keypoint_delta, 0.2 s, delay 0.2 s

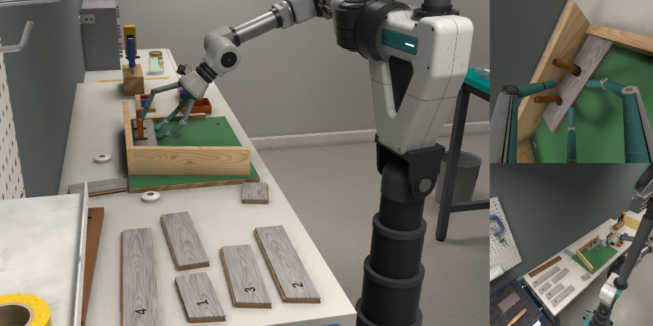R -258 571 1570, -70 70 -15, 68 72 15, 66, tips 0 -39 200, 34 20 199, -34 20 199. Base. Camera 614, 0 40 92, 100 -1 0

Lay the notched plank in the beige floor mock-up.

R494506499497487498483488495t500500500i500499500m500499500 B500500500
